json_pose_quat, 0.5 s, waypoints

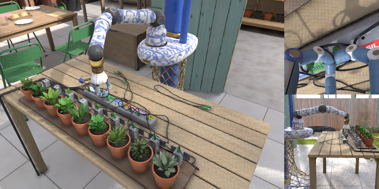R 652 41 57, 2 0 -100, -84 -55 -1, 0, tips 0 -2 130, 9 7 129, -8 2 131. Base. Camera 1263 795 736, -64 -49 -58, -60 80 -1
{"arm": {"position": [0.652, 0.041, 0.057], "rotation": [0.004, -0.879, 0.476, -0.007], "gripper": 0.000, "thumb": [0.000, -0.002, 0.130], "index": [0.009, 0.007, 0.129], "middle": [-0.008, 0.002, 0.131]}, "base": [0.000, 0.000, 0.000]}

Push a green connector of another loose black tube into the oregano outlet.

{"arm": {"position": [0.651, 0.042, 0.056], "rotation": [0.003, -0.879, 0.476, -0.005], "gripper": 0.032, "thumb": [0.000, -0.027, 0.134], "index": [0.022, 0.012, 0.133], "middle": [-0.021, 0.012, 0.132]}, "base": [0.000, 0.000, 0.001]}
